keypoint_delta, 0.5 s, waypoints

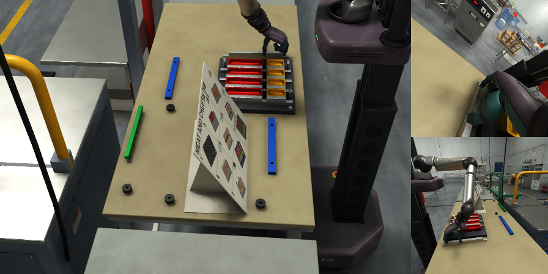R 257 1179 1709, 0 100 0, 100 0 -6, 47, tips 15 0 125, 15 82 125, 7 43 74, -10 40 66, -22 39 60. Base. Camera 2058, -2 70 72, 100 3 0

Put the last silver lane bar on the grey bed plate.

R500471500517501499483501501t501533497i503471494m500500494r500500495l501500495 B500500500
